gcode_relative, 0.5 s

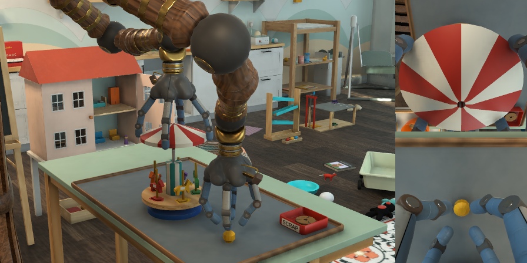R 507 -268 72, 0 0 -100, -82 57 0, 46, tips 0 -33 179, 33 0 178, 0 33 178, -32 0 178. L 459 -9 247, 0 0 -100, 57 82 0, 188, tips 0 104 180, 104 0 179, 0 -104 179, -104 0 179. Camera -140 -1477 679, 40 88 -26, 91 -42 -1

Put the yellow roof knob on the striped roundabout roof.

T1 G91 G1 X-0.6 Y0.5 Z-16.8 A0.0 B0.0 C0.0 S46.2
T2 G91 G1 X-0.2 Y2.1 Z-15.0 A0.0 B0.0 C0.0 S173.6
